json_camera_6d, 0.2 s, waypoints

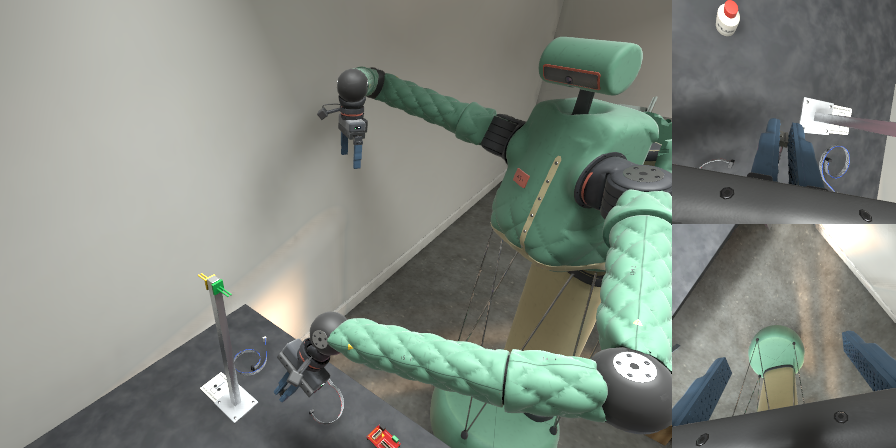R 44 -202 1170, -1 86 51, -28 -49 83, 110. L -122 384 881, -53 76 38, -67 -65 36, 10. Camera 1737, 1 -86 -50
{"right": {"position": [0.044, -0.202, 1.170], "rotation": [-0.959, 0.134, -0.248, -0.282, -0.487, 0.827], "gripper": 0.110}, "left": {"position": [-0.122, 0.384, 0.881], "rotation": [-0.514, 0.061, -0.855, -0.670, -0.651, 0.357], "gripper": 0.010}}

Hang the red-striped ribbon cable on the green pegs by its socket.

{"right": {"position": [0.044, -0.202, 1.170], "rotation": [-0.959, 0.134, -0.249, -0.282, -0.488, 0.826], "gripper": 0.110}, "left": {"position": [-0.124, 0.358, 0.865], "rotation": [-0.541, -0.058, -0.839, -0.547, -0.733, 0.403], "gripper": 0.000}}
